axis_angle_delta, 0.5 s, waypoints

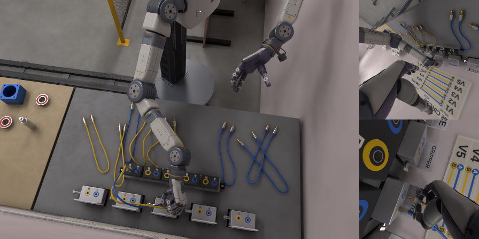R 581 -769 93, -9 -90 -43, 99 -10 0, 0, tips 18 35 105, 19 56 108, 7 45 63, -10 43 56, -22 42 51. L 539 -250 330, 55 -84 2, 71 48 52, 96, tips 15 12 123, 21 -106 124, 4 -106 125, -13 -107 122, -28 -104 102. Base. Camera 680 -779 1184, -27 28 -92, 74 67 -1

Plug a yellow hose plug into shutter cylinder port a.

right position: 0.1 0.2 -1.2; rotation: -0.36 0.93 -0.09 0.1; thumb: 0.3 1.4 -0.7; index: 0.3 -1.4 -0.9; middle: 0.0 0.0 0.0; ring: 0.0 0.0 0.0; little: 0.0 0.0 0.0
left position: 0.0 0.0 0.0; thumb: 0.0 0.0 0.0; middle: 0.0 0.0 0.0
base: 0.0 0.0 0.0
